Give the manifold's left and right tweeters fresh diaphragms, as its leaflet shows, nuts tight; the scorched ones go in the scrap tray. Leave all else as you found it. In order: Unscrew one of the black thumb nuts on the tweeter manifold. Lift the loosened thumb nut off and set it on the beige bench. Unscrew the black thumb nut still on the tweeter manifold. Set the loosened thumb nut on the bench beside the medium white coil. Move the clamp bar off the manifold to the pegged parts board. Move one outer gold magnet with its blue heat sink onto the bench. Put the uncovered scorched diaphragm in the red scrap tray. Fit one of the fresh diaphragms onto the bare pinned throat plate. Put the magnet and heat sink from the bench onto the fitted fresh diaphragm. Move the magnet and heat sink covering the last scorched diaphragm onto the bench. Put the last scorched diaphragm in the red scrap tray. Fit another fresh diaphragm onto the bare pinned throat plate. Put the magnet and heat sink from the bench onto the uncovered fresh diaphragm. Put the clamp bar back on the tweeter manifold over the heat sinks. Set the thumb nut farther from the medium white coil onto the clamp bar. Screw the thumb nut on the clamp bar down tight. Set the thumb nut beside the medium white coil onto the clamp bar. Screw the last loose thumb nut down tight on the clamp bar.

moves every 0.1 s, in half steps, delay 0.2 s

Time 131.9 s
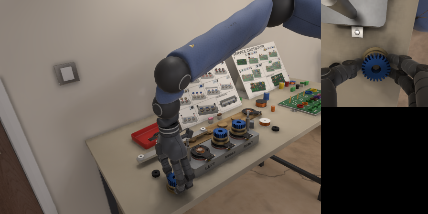C523 R497615378500600500551500414043t500467676i515533677m485533678e591497427

R500472497e504478492
Re500496497
hold
hold
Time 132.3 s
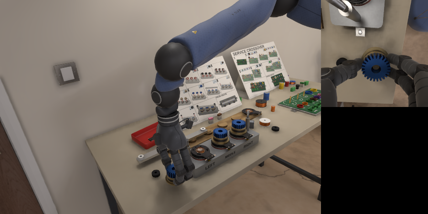C523 R498608378500600500551500414043t500467676i515533677m485533678e592491425

R503466500
R507434503
R515404514e533446501
R527390527e547436508
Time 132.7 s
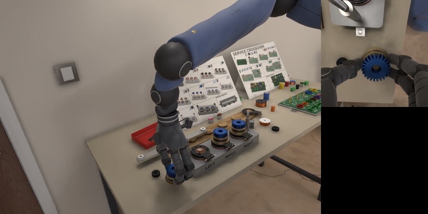C523 R498606379500600500551500414043t500467676i515533677m485533678e593490425

R548396549e566442526
R566420568e580448539
R576450581e590442536
R577480583e585458540
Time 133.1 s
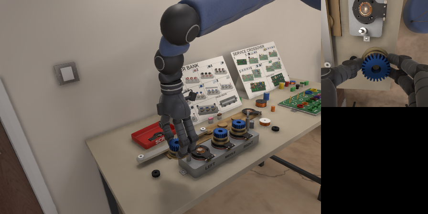C523 R504586385500600500551500414043t500467676i515533677m485533678e603477428

R564518568e561498547
R543550546e532528544
R521576522e502544533
R508582504e486550525
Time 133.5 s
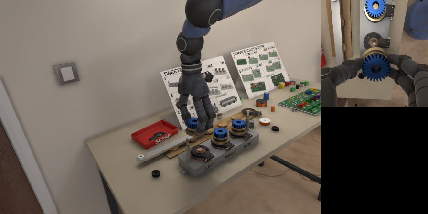C523 R520582402499600500551500414043t500467676i515533677m485533678e621469437

R503562498e485540516
R502538496e490528510
R500512497e495514506
Re498506504
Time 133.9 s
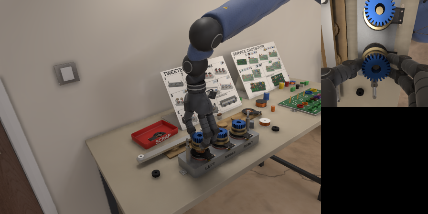C523 R523599406500600500551500414043t500467676i515533677m485533678e620478443

R500494497
hold
hold
hold
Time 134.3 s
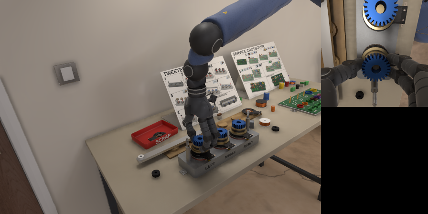C523 R523601406500600500551500414043t500467676i515533677m485533678e620480443

R499494496
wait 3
R500496497
R500500497
R500502497
R500502497
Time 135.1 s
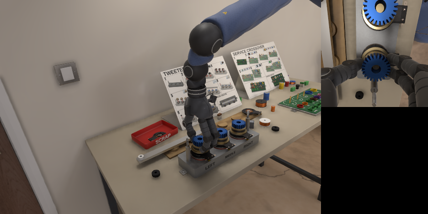C523 R523601405500600500551500414043t500467676i515533677m485533678e620480444

R500502497501498502500
R499502496
R499498496500500500500
hold
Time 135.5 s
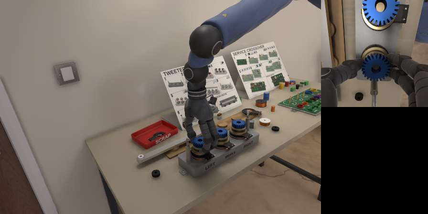C523 R523603406500600500552500415043t500467676i515533677m485533678e619481444

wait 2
R500500497t500529490i500475493m500476493
Rt500510497i500491498m500491498
Rt500499500i500501500m500501500
Rt500498500i500502500m500502500
Rt500498500i500503500m500503500
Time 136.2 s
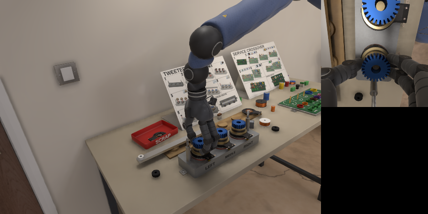C523 R523603405500600500552500415045t500466676i515534678m485533678e619481444

R500494497t500497500i500504500m500504500
R500474497t500491500i500509500m500509500
R502452499t500491500i500507500
R511442505m500505500e524468495
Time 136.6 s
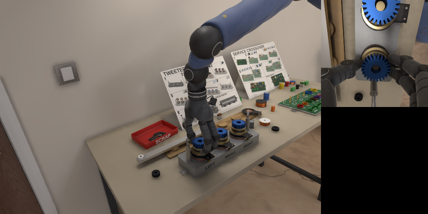C523 R523603405500600500552500414050t500463676i515537678m485536678e619481444

R525444511e536468501
R551460530e558478522
R577480545e578490540
R593494554e591498548
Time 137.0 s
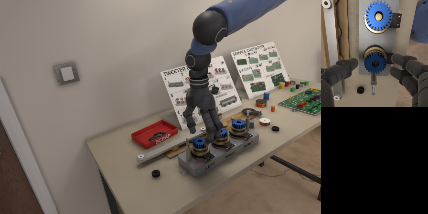C523 R527591408499600500552501415066t500455676i515543678m485543678e629473445

R597500556e594502545
R597502556e598504543
R596504554e597506539
R586510547e583512534
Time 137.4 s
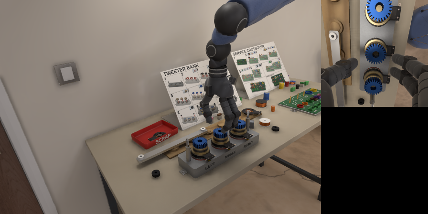C523 R545590419499600500552501415066t500455676i515543678m485543678e645473453

R570518538e567518528
R541534522e534524523
R517546507e503528518
R502544499e489526513
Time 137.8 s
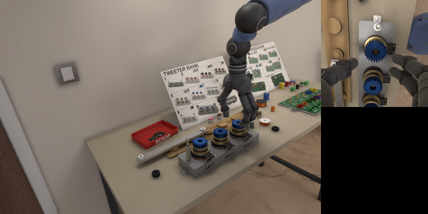C523 R563593430499600500552500415066t500455676i515543678m485543678e664475460

R498530497e493522510
R500514497e497514507
Re502504503
hold
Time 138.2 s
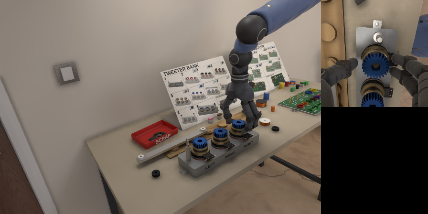C523 R565603431500600500552500415066t500455676i515543678m485543678e663480463

hold
Rt500504500i500496500m500496500
Rt500511500i500488500m500488500
Rt500511500
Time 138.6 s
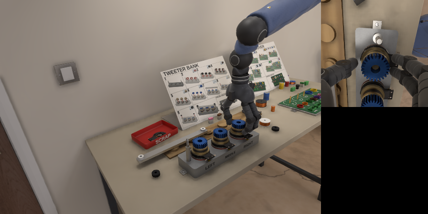C523 R566603431500600500552500414066t500455676i515543678m485543678e664479462

Rt500511500i500489500m500489500
Rt500502500i500499500m500498500
Rt500516496i500488497m500488497
Rt500530488i500477492m500477492
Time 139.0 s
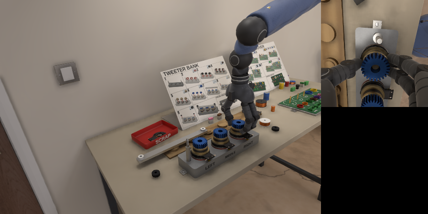C523 R566603431500600500552500414047t500464676i515534678m485534678e663480462

Rt500537484i500471490m500471490
hold
R500484497t500538484i500468489m500468489
R499472496
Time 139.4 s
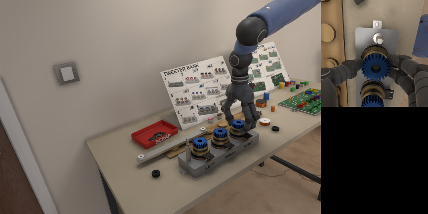C523 R566603431500600500552500415043t500467675i515533677m485533678e663480463

R499456496t500537484
R500446497
R500458497
hold
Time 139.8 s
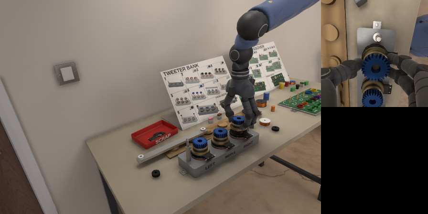C523 R566597431500600500552500414043t500467675i515533677m485532678e665477462

hold
hold
R502466496
R508438497e523472488
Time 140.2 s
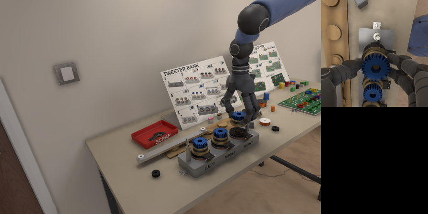C523 R566594431500600500552500414043t500467675i515533677m485532678e666475461

R527422500e545464487
R550428501e563470492
R576458507e582490505
R596500510e593512517
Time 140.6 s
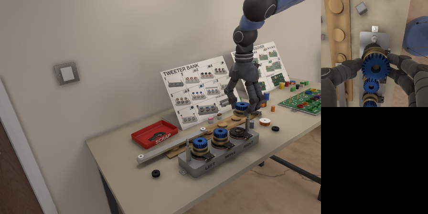C523 R570582431499600500552501415043t500467675i515533677m485532678e671470458

R599542510e589536527
R592572508e574552531
R570596504e546560533
R547608500e517564534
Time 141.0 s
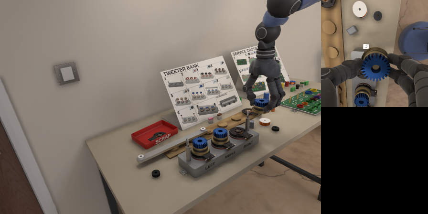C523 R592588434499600500552501415043t500467675i515533677m485532678e694474463

R525604497e498562531
R512592496e489556525
R506564498e491542519
R502536496e494528512
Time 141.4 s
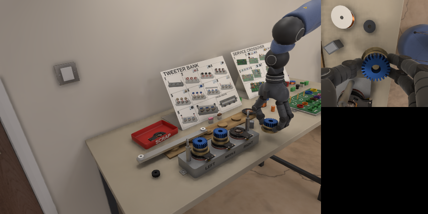C523 R599612435500600500552500414043t500467675i515533677m485532678e694487469

R499514496e500516507
R500500497e504508502
Re506504501
hold
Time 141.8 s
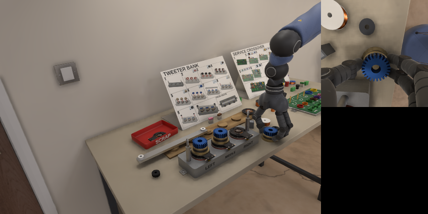C523 R600618435500600500552500414043t500467675i515533677m485532678e693490471

R499500498t500529490i500476493m500476493
Rt500510497i500491498m500491498
Rt500499500i500501500m500501500
Rt500498500i500502500m500502500
R499496498t500497500i500503500m500503500
R500472497t500496500i500503500m500503500
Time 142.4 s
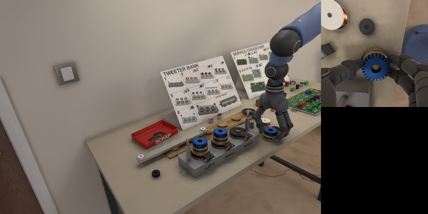C523 R600618435500600500552500414046t500465676i515535678m485534678e693490471

R498442497t500487501i500512500m500513500
R488408494t500480501i500520500m500523500e516452478
R474388492t500478501i500521500m500523500e506438471
R449388487m500514500e476440470
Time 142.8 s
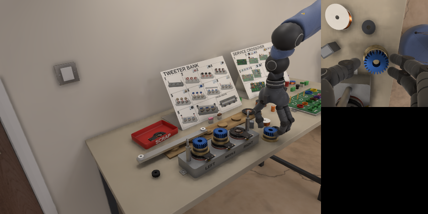C523 R599606435499600500552500414071t500453676i515546678m485547678e695484468

R424406483i500507500e446448473
R402442480e415464478
R393478478e398482482
R409522480e405508495
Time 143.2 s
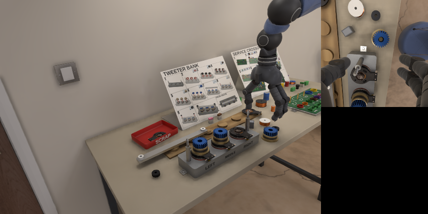C523 R583587431500600500552500414099t500439677i515560678m485560678e684472461

R433554482e421532507
R462578488e445548515
R483584493e462552520
R495566496e480544520
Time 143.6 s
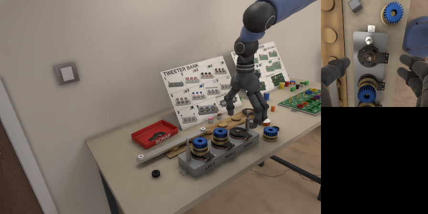C523 R568595429501600500552500414099t500438677i515560678m485560678e669474460

R499542496e491530514
R501520494
hold
R500498497500502500500
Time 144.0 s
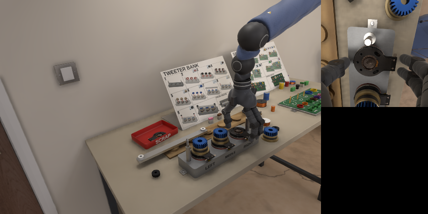C523 R567608428500600500552500414099t500438677i515560678m485560678e662482464

hold
R499498498
Rt500505500i500496500m500496500
Rt500506500i500495500m500490500
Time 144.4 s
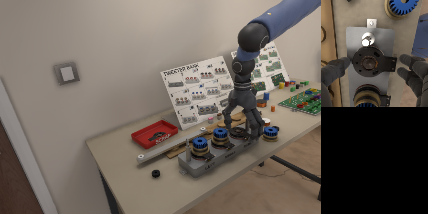C523 R567608428500600500551500414099t500438677i515560678m485560678e662482464

R500496497i500495500m500495500
Ri500495500m500495500
Rt500496500i500495500m500501500
Rt500497500i500499500m500499500
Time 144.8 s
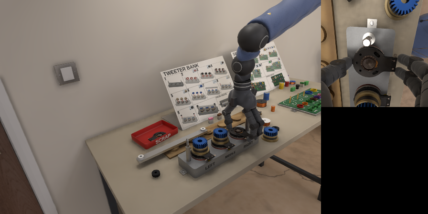C523 R567608428500600500551500414089t500443677i515555678m485554678e662482464

Rt500502500i500499500m500497500
Rt500505500i500497500m500496500
hold
Rt500505500i500495500m500495500
R499496498
R499486498m500495500
R500472497
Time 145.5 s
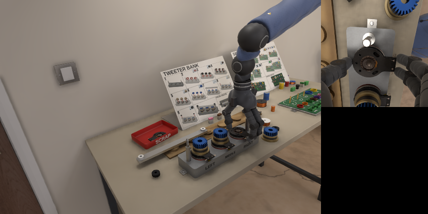C523 R567608428500600500551500414088t500443677i515553678m485553678e662482464

R500458497
R500452497
R500466497
hold
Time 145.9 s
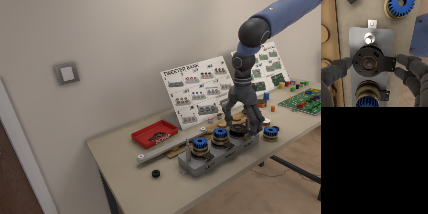C523 R567601428500600500551500414087t500443677i515553678m485553678e665478462

hold
hold
R493476500500508500500e501490494
R479458505500518500500e497482490
